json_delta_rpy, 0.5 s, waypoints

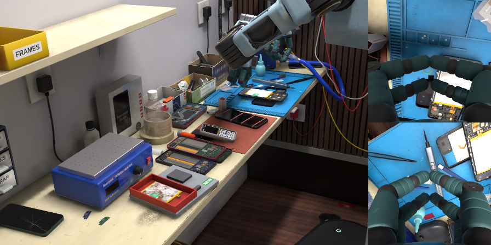R 445 -150 110, -4 3 -100, 17 99 2, 0, tips 19 -7 129, 19 7 128, -19 7 128, -19 -8 128. L 474 49 49, 10 14 -99, 39 -92 -9, 0, tips 19 7 108, 19 -6 108, -19 -9 109, -19 9 108. Base. Camera -528 1255 645, 66 -62 -42, -70 -71 -5

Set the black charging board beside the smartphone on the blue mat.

{"right": {"position": {"x": -3.6, "y": -0.6, "z": -24.6}, "rotation": {"roll": 1.1, "pitch": 9.5, "yaw": -37.6}, "thumb": {"thumb_x": 0.0, "thumb_y": 2.6, "thumb_z": 1.9}, "index": {"index_x": 0.0, "index_y": -2.4, "index_z": 2.6}, "middle": {"middle_x": 0.0, "middle_y": -1.2, "middle_z": 2.6}, "ring": {"ring_x": 0.0, "ring_y": 1.2, "ring_z": 2.6}}, "left": {"position": {"x": -27.9, "y": -32.9, "z": 25.3}, "rotation": {"roll": -4.2, "pitch": -6.4, "yaw": -37.4}, "thumb": {"thumb_x": 0.0, "thumb_y": -1.0, "thumb_z": -0.7}, "index": {"index_x": 0.0, "index_y": 2.1, "index_z": -1.5}, "middle": {"middle_x": 0.0, "middle_y": 3.9, "middle_z": -3.1}, "ring": {"ring_x": 0.0, "ring_y": -3.3, "ring_z": -2.1}}, "base": {"forward": -0.1, "left": 0.0, "turn_left": 0.0}}
